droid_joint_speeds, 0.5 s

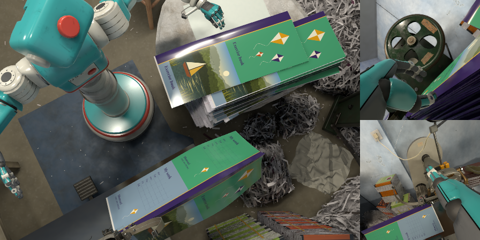R joints 114 64 -29 121 -95 101 -55, 293 -176 1181, 59 74 -32, 74 -66 -14, 20, tips 37 69 49, 17 94 64, 3 102 67, -12 97 63, -27 82 56. L joints -43 38 46 68 -2 54 58, 180 473 778, 80 10 -59, -58 -9 -81, 24, tips 10 -14 82, 15 -48 82, 4 -48 82, -6 -26 43, -14 -26 39. Torso joints 252. Camera 489 52 1814, -12 10 -99, 61 79 0

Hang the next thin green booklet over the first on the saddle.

[0.00, 0.00, 0.00, 0.00, 0.00, 0.00, 0.00, 0.70, 0.000, 0.000, 0.000, 0.000, 0.000, 0.000, 0.000, 0.000, 0.000, 0.000, 0.000, 0.000, 0.000, 0.000, 0.000, 0.35, 0.02, -0.20, -0.15, -0.04, -0.14, -0.13, 0.62, 0.000, 0.000, 0.000, 0.000, 0.000, 0.000, 0.000, 0.000, 0.000, 0.000, 0.000, 0.000, 0.000, 0.000, 0.000, 0.000]
